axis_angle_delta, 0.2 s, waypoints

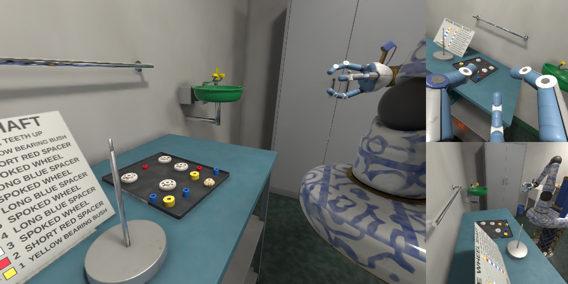R 206 -205 314, 88 47 -8, 45 -87 -19, 57, tips 0 -44 147, 28 16 147, -28 16 147. Base. Camera 194 538 338, 49 -81 -34, -85 -52 1

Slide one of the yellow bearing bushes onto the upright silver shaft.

position: 0.1 0.0 0.0; gripper: 4.4; thumb: 0.0 1.2 0.0; index: -0.4 -0.2 0.0; middle: 0.4 -0.2 0.0
base: 4.1 -3.2 2.1
